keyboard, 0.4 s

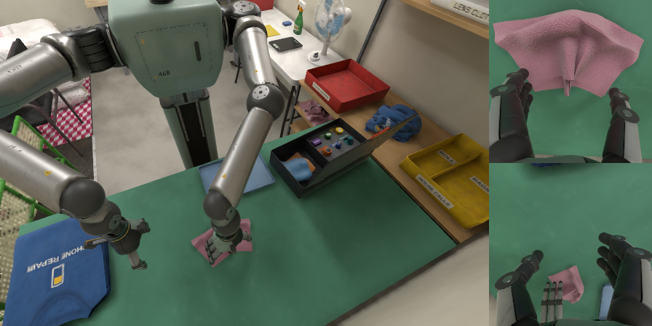R -313 692 190, 0 100 0, -36 -1 93, 88, tips 0 -54 145, 23 51 147, 0 52 147, -23 52 147. L -49 778 216, -1 100 0, 92 1 39, 125, tips 0 73 146, 23 -72 147, 0 -70 147, -23 -71 147. Base. Camera 820, 0 81 59, 100 0 0

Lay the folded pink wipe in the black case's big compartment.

L> a2 r9 w6 e1 x28 thumb 0 -11 0 index 0 14 0 middle 0 13 0 ring 0 15 0
